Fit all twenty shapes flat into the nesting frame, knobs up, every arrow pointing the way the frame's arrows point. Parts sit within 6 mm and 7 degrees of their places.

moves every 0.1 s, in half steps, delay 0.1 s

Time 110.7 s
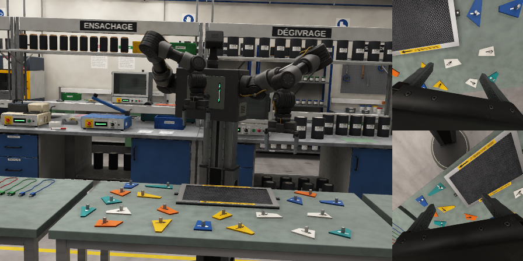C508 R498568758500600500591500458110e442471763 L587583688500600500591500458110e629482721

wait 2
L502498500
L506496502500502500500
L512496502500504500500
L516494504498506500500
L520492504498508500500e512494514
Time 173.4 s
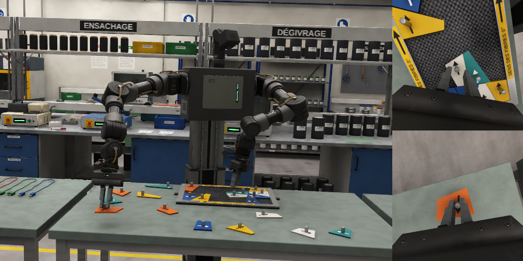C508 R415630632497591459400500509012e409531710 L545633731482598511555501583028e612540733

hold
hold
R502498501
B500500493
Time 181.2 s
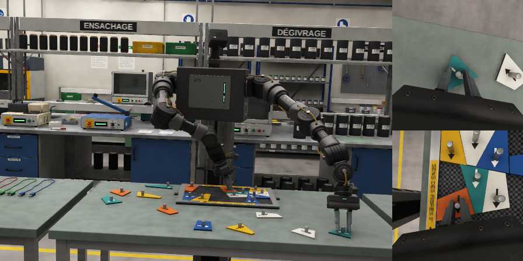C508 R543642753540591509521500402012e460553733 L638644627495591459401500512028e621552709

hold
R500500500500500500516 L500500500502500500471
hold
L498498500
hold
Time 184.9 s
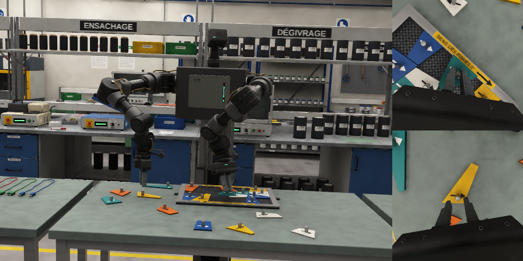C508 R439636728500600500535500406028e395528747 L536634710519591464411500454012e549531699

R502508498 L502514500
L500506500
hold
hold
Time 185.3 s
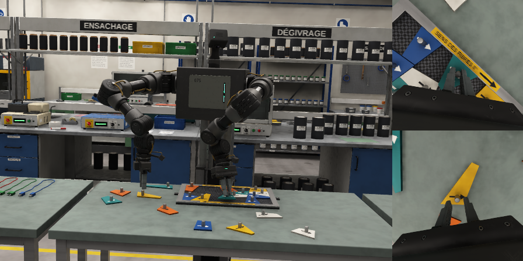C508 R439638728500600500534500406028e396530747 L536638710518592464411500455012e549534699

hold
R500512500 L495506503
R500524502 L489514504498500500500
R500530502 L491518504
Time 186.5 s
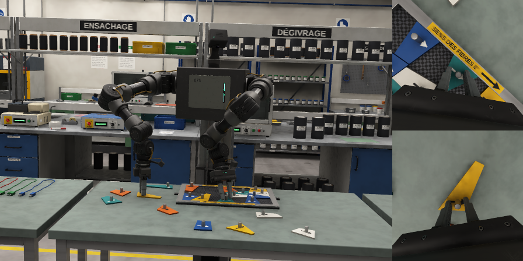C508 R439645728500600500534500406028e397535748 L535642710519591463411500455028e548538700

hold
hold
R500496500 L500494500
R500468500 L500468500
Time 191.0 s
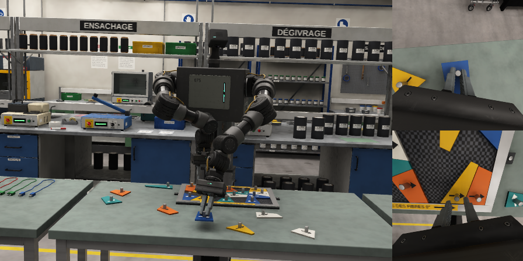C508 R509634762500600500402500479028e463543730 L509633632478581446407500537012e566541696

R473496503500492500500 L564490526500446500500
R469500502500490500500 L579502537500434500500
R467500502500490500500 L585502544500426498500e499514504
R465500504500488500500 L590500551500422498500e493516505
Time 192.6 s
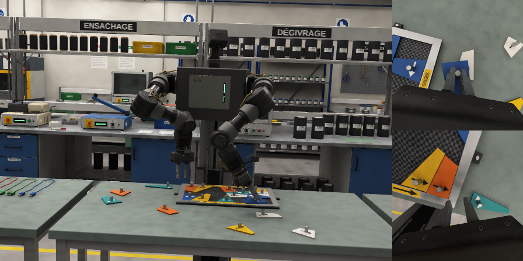C508 R482634765500600500412500452028e438541730 L567631681558581501503499400012e564532695

R465500504500488500500 L540500591502420500500e558484493
R465500504500490500500 L533498587502422500500e567490492
R464500506500490500500 L529502587502422500500e588498498
R465500504500488500500 L523502584502422500500e601506503
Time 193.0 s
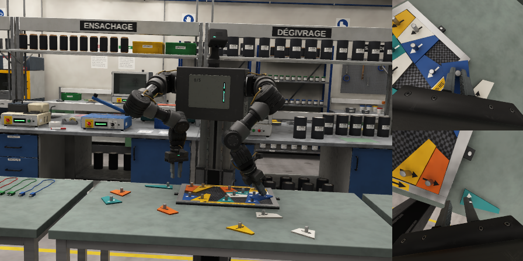C508 R475634766500600500416500445028e430541732 L574631699550581531554499416012e574528693

R465498504500488500500 L518500579502422500500e610510508
R469500504500490500500 L514500568502430500500
R473502505500492500500 L510502557502440502500
R479506502 L506510542502456500500
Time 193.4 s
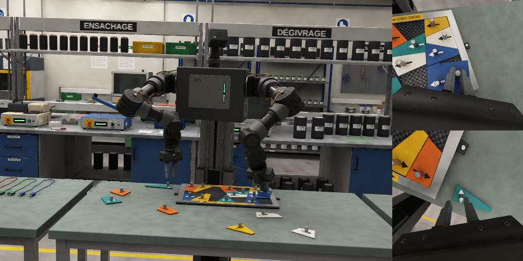C508 R468634766501600500421500439028e421541735 L578631713528581551588499452012e594530694

R486512501500496500500 L503520527502470500500
R494516499 L500528512500484500500
R498518500 L497530504
R500514500 L498524500
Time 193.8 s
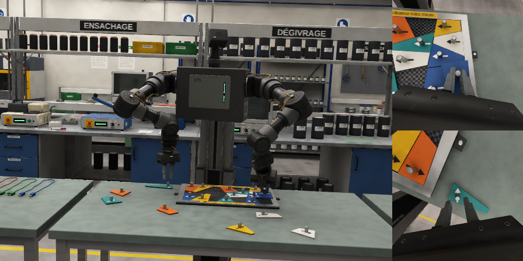C508 R466636766501600500422500437028e417542737 L578635718518581556595500469012e605534697

L500516502
R500502500
hold
hold
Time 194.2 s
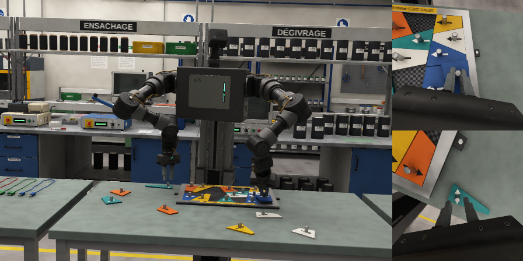C508 R466638766501600500422500437028e416544738 L578638718518581556595500469012e604537698

R500512500 L500504498
R500524500 L500510498
R500530502 L500514500
R500526500500500502500 L500514500
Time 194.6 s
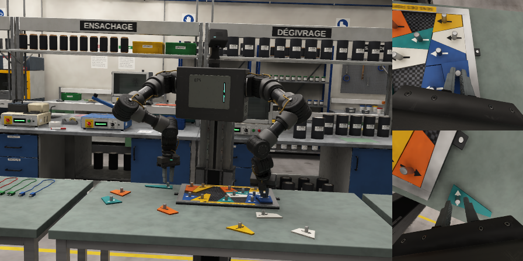C508 R466641766501600500422500437028e416546739 L578639718518581556595500469012e603537698

R500522500 L500512500
R500516500 L500510500
R500510500
hold
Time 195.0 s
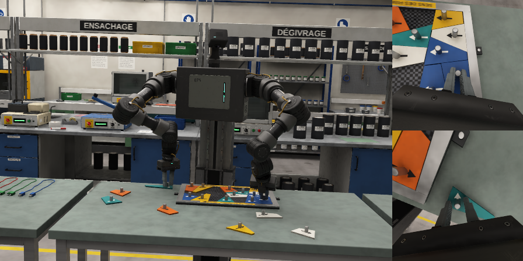C508 R466645766500600500422500437028e416550741 L578642718518581556595500469012e603539698

hold
hold
R500500502500500500472 L500500500500500500516
hold
hold
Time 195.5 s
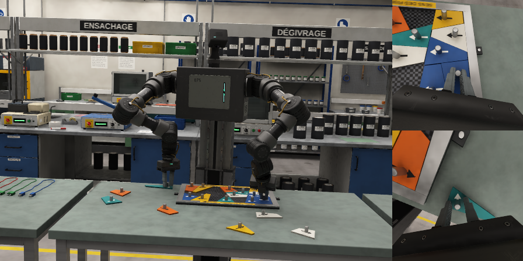C508 R466645766500600500422500437028e415550741 L578642718518581556595500469012e602539698

hold
hold
hold
R500482500 L500482500
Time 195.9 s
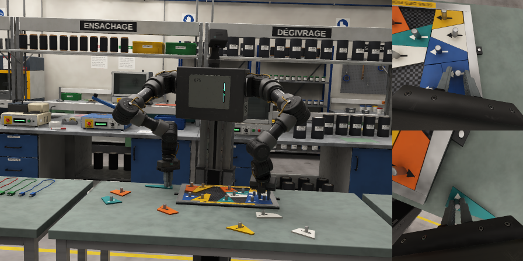C508 R466645767500600500422500437012e415551741 L578642718518581556595500469028e602539698

R500452500e510456477 L500452500
R505434497500504500500e520440469 L501442496
R511438494500514500500e526442470 L498460489498500502500
R522458490500528500500 L498484479493500503500
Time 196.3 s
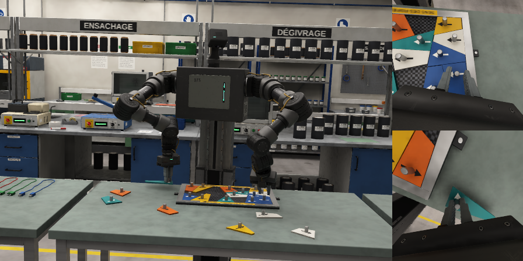C508 R466638766500600500422500438012e417544738 L578635717518581556595500469028e605534697

R534480482500544500500 L494496466487500504500
R543496477502556500500 L492500454483500505500
R550500473500566500500 L491500448480502507500
R554500471500570500500 L492502446480502507500
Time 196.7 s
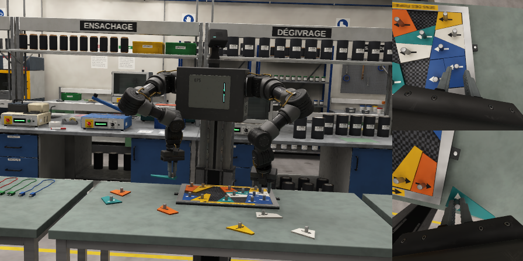C508 R472632763500600500408500462012e425538733 L577633711516586549595500469028e607531697

R556500472500572500500 L490502443478500508500
R556500472500572500500 L490502443478500508500
R554498473500570500500 L490500443479500506500
R554498473500570500500e547496490 L490502443479502506500
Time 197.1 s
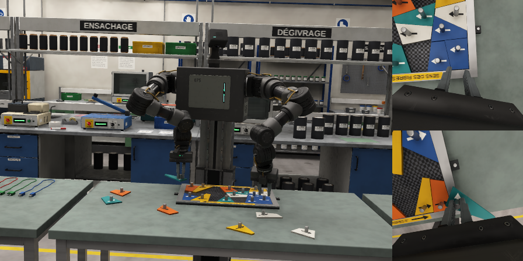C508 R483632757500600500401500510012e434538730 L575633700511592536595501469028e608529698

R554500473500572500500e548498493 L490502443479502506500
R554500471498572500500 L490502445479502506500
R554500471498572500500 L490502443478500508500
R554500471500570500500 L490502443478500508500
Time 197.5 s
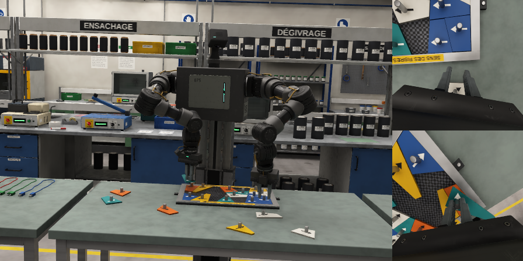C508 R494632751500600500418500557012e443538729 L573633689507597522595500467028e609528698

R554498473500570500500e543502498 L492502444479500506500e504494501
R552498473500568500500e550484495 L491502448480502507500e502494498
R545498476500560500500e546480494 L493500452483502505500
R536506480500548500500 L495504462485500505500
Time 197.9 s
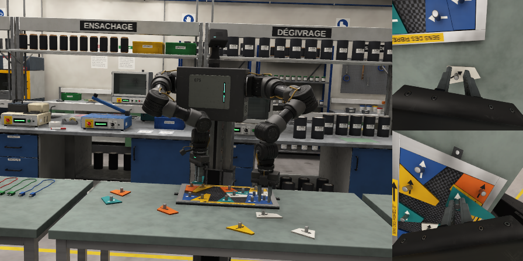C508 R504632746500600500454500589012e452538728 L571634677502600508594500467028e610527698

R527514489500534500500 L495508475489500504500
R513524494500518500500 L496514487494500501500
R505530497 L497516493
R498528500498502498500 L498516498
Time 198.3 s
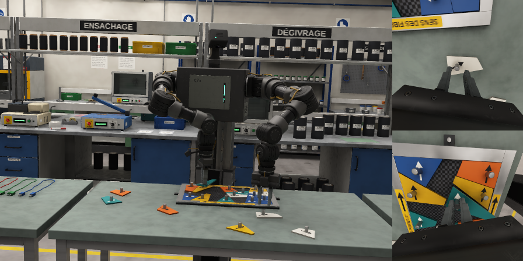C508 R510635743500600500478500598012e458540729 L571635671500600501594500467028e611528698

R498518502 L500512500
R500508500 L500506502
hold
hold
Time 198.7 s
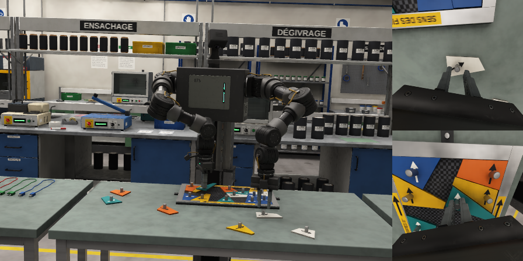C508 R510639743501600500479500598012e457543729 L570638671500600500594500467028e610530698

hold
hold
R504506499 L500508500
R511512498502500502500 L500516500500500502500
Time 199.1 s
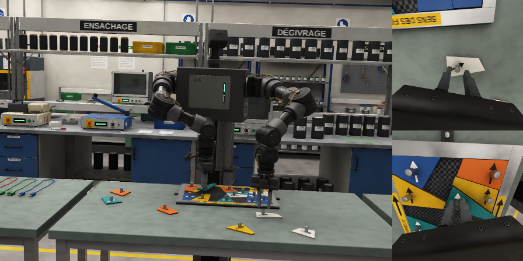C508 R510639743500600500479500598012e457543729 L570638671500600500594500467028e610530698

R510516500 L500524500
R504516501 L500522500
R496510501 L498520500
R490504500 L498514500
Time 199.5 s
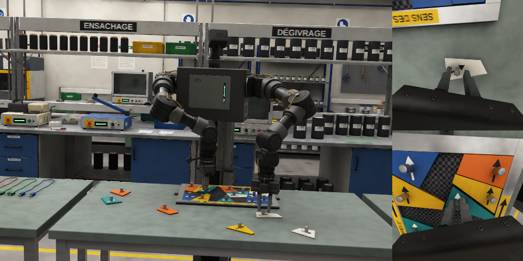C508 R512642742499600500479499598012e460545730 L570643671499600500594501467028e609533698

R490504500 L498512502
R494504501 L500510502
R498502502 L500508500
hold
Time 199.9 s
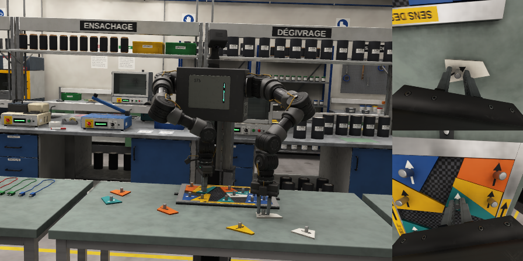C508 R510643742500600500479500598012e458546730 L570645671500600500594501467028e608535698

L500500500
hold
hold
hold
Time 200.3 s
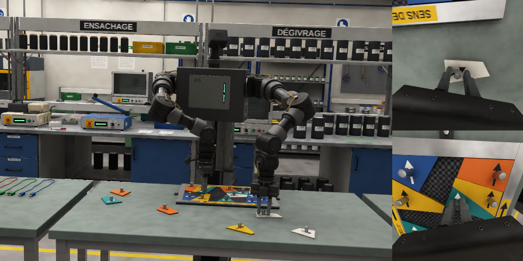C508 R510643742499600500479500598012e458546730 L570645671499600500594501467028e608535698

R500500500500500500516 L500500500500500500472
hold
hold
hold
hold
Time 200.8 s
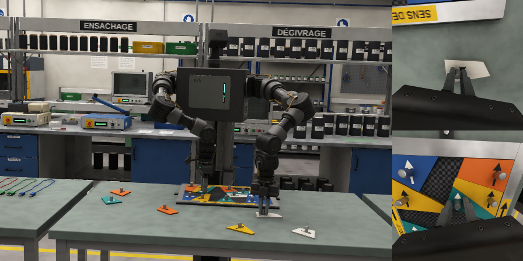C508 R510643742500600500479499598028e458546730 L570645671499600500594501467013e608535698

hold
R500494500 L500494500
R500468500 L500466500
R498442500 L500438502500502500500e513454496
R491446496 L493432507500510500500
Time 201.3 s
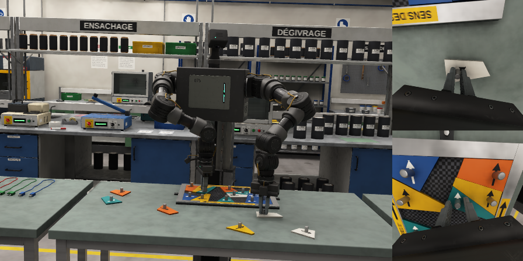C508 R510641742499600500479499598028e458545730 L570643671499600500594501467012e609534698

R477470494498498502500 L485446516500522500500
R458490486497496504500 L473470525500540500500
R444498475497494506500 L462488532500556500500
R432500469497492508500e456478496 L454500538500568500500
